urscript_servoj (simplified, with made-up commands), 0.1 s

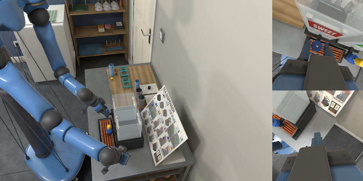R joints 23 44 48 35 -91 -87, 684 -332 200, 24 52 -82, 91 -42 0, 0. L joints -43 16 91 -29 -97 68, 505 -34 167, 43 26 -87, 51 -86 0, 44. Torso joints 780. Base. Camera 785 -861 1194, -8 71 -70, 99 14 3
right: servoj([0.3988, 0.7673, 0.8425, 0.6045, -1.5818, -1.5197])
right: rq_move(255)
left: servoj([-0.7495, 0.2781, 1.5835, -0.5023, -1.6881, 1.1829])
left: rq_move(135)
set_torso([0.780])
set_base([0.000, 0.000, 0.0000])

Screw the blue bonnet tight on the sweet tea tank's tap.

right: servoj([0.3987, 0.7683, 0.8400, 0.6048, -1.5809, -1.5204])
left: servoj([-0.7559, 0.3925, 1.4132, -0.5347, -1.8157, 1.5219])
set_base([0.000, 0.000, -0.0004])
